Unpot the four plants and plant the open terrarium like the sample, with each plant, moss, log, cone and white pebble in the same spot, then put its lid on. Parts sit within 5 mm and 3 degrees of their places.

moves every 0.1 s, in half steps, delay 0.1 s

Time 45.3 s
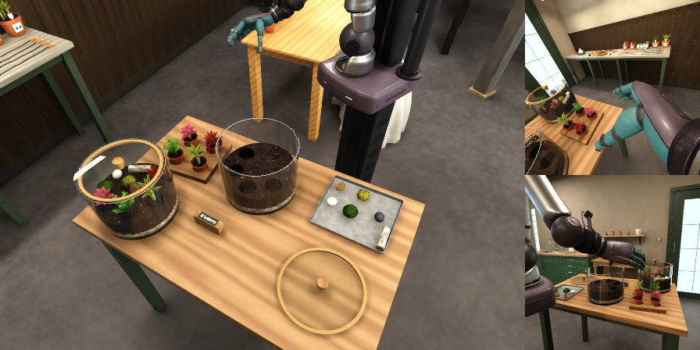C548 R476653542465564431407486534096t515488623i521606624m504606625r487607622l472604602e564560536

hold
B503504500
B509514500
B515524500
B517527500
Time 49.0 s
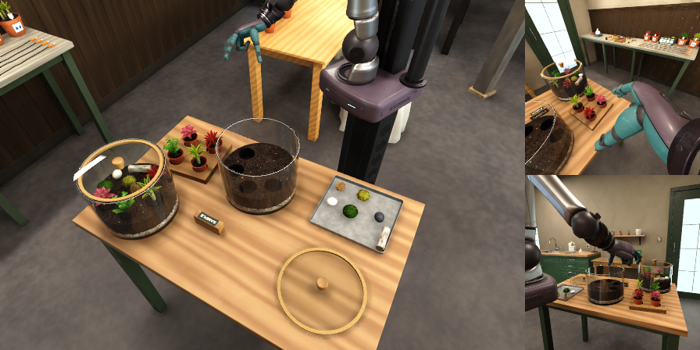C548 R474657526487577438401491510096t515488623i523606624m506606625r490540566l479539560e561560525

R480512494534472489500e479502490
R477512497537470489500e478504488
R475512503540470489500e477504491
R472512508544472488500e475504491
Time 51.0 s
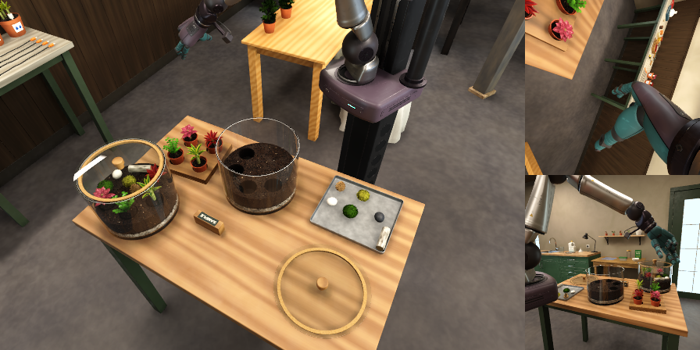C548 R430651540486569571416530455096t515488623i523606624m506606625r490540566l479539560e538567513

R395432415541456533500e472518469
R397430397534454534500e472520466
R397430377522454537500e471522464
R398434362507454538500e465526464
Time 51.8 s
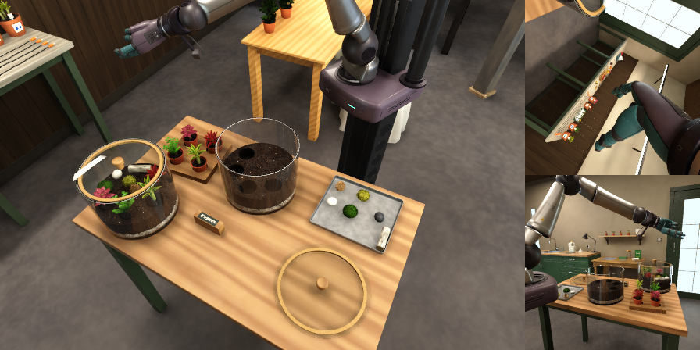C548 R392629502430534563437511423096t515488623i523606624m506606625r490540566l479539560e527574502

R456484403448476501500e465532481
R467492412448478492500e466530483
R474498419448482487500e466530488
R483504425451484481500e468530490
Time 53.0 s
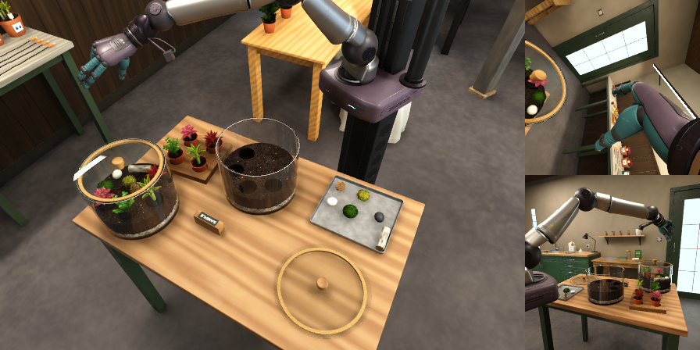C548 R382633461441580502448464422096t515488623i523606624m506606625r490540566l479539560e512589495

R514524478482506464500e479528493
R516524482485508467500e482526493
R514522486488510470500e483524494
R517522489489512472500e485520493
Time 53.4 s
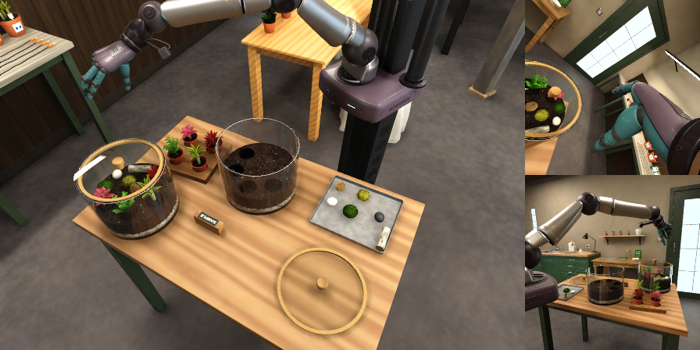C548 R385638456458591494439467428096t515488623i523606624m506606625r490540566l479539560e509593494

R516518490490512473500e486520494
R514518495493512476500e486520494
R513516496495510477500e487520496
R511514497496510482500e489516497
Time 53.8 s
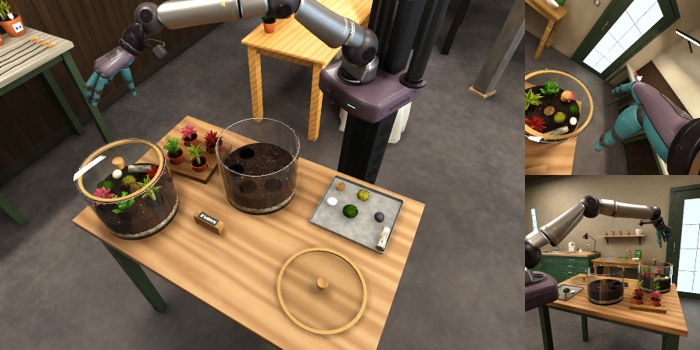C548 R388642454473596491429474434096t515488623i523606624m506606625r490540566l479539560e507596493

R510512499497510483500
R508508500497508486500
R508506500497506489500
R507504502499504493500
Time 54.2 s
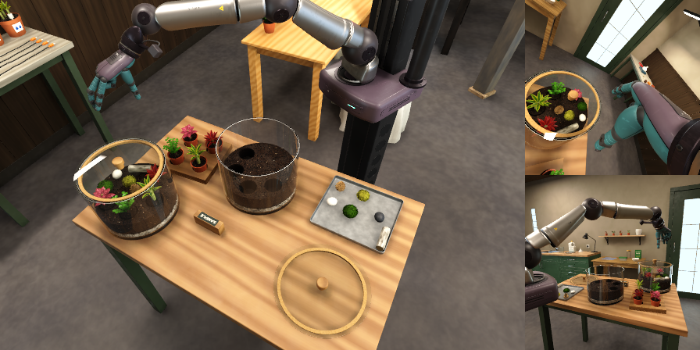C548 R390645454483598490423480439096t515488623i523606624m506606625r490540566l479539560e505598493

R504504501499504496500
R504502501
hold
hold
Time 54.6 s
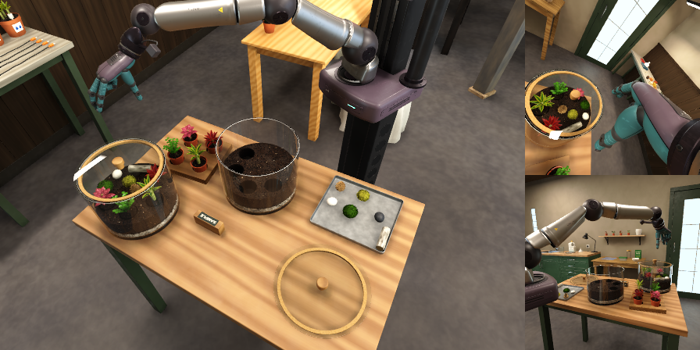C548 R390646453486598490421482441096t515488623i523606624m506606625r490540566l479539560e505599492

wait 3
R504496501
R506496503
hold
hold
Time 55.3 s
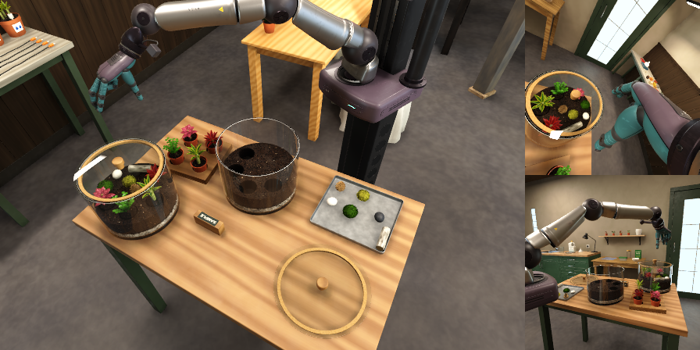C548 R391646454486598490421482441096t515488623i523606624m506606625r490540566l479539560e505598492

R501498501
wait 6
R507482507503494503500t500504501i500494501m500495500
R514472517506486506500t500512501i500492501m500488500
R533484546508476509500i501493501
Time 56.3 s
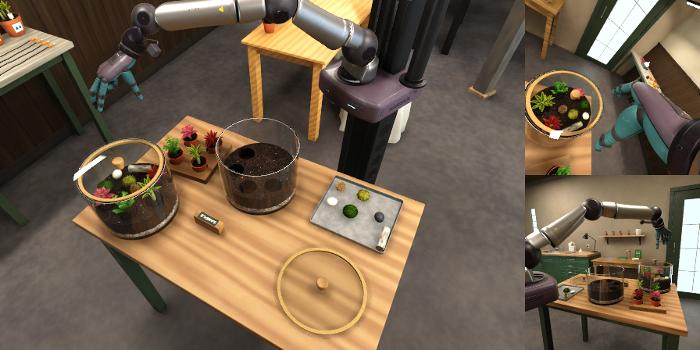C548 R391645454486598490421482441096t515489623i523604625m506605625r490540566l479539560e505598492

R551512573513468510500t500506500i501495500m500495500e532440547
R567540594514464511500t500503500i500497500m500498500e539430560
R572554600515462513500t499500500i500498500e537438567
R574564599515462513500e532450567
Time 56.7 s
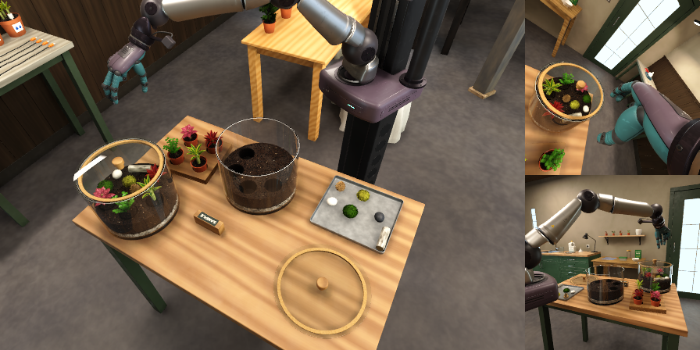C548 R397645464481598494433482428081t515499624i524595625m506595625r490540566l479539560e510589499

R571572596515462513500t500499500
R565582590515460513500
R561592586515458513500
R556602574517458514500
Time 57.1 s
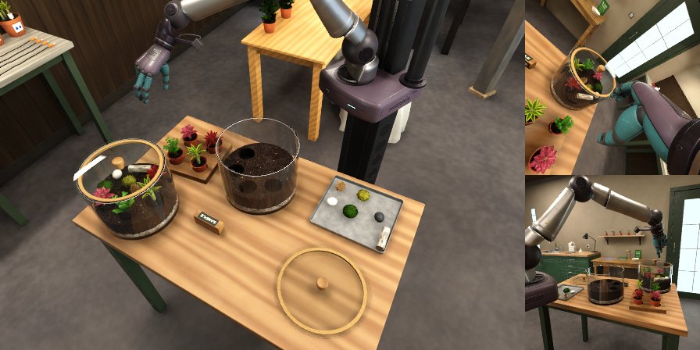C548 R409657481474597497452485413081t515499624i524595626m506594625r490540566l479539560e515581510

R549608564515458516500
R540618553515458516500e468526548
R533624543517458514500e458540546
R525628531515460513500
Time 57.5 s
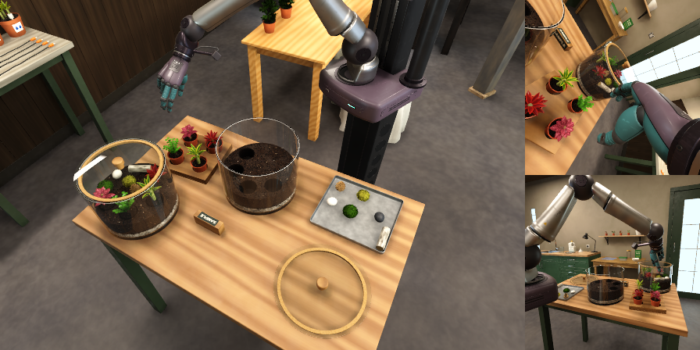C548 R417676492466594499476490403081t515499624i524595626m506594625r490540566l479539560e513583519

R520620523514464511500
R513598513510472510500
R507572507508480509500
R504540501
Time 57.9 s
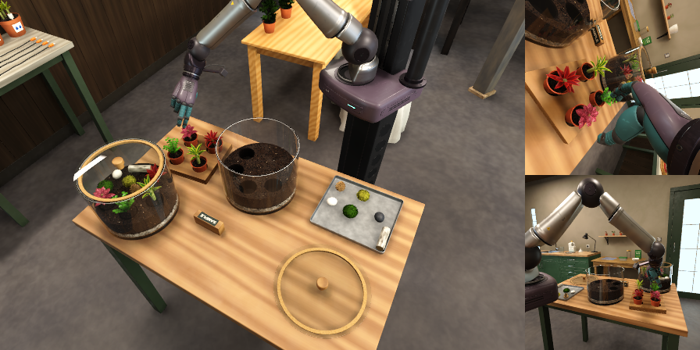C548 R420696497460592499498498400081t515499624i524595626m506594625r490540566l479539560e505591525

hold
hold
hold
hold
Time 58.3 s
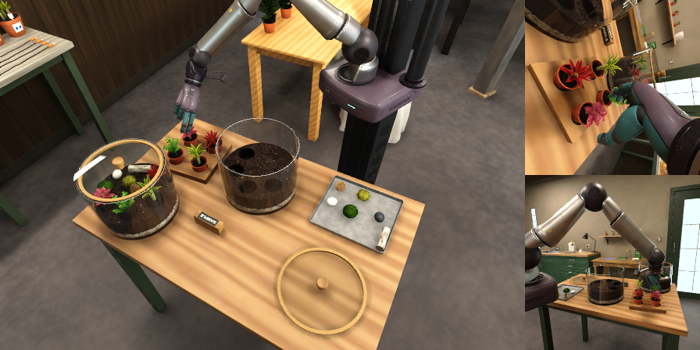C548 R420702497458591499503500400081t515499624i524595626m506594625r490540566l479539560e503594525

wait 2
R501516499
R501534499500498500500
R501550499
R500550500
R501544501
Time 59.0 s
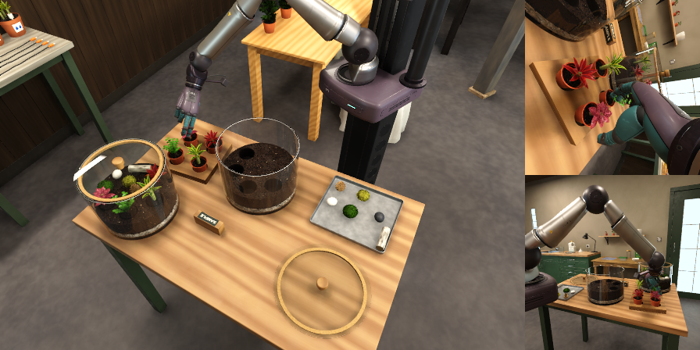C548 R420706497458591499503500400081t515499624i524595626m506594625r490540566l479539560e501597525

R501532501
R503518500
hold
hold
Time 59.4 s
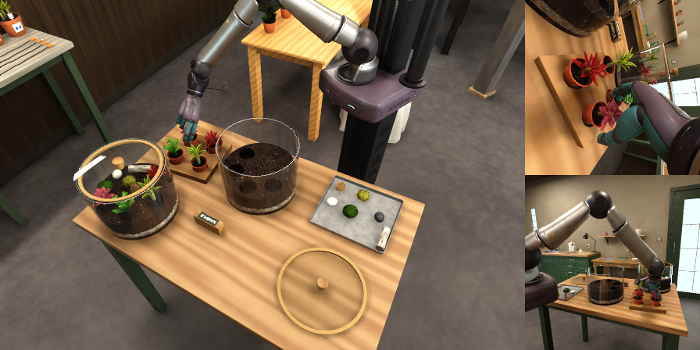C548 R420713497458591498504500400081t515499624i524595626m506594625r490540566l479539560e498601526

R503500500t500507500i500495500m500494500
Rt500513500i500489500m500488500
Rt500513500i500489500m500488500
Rt500501500i500495500m501498500
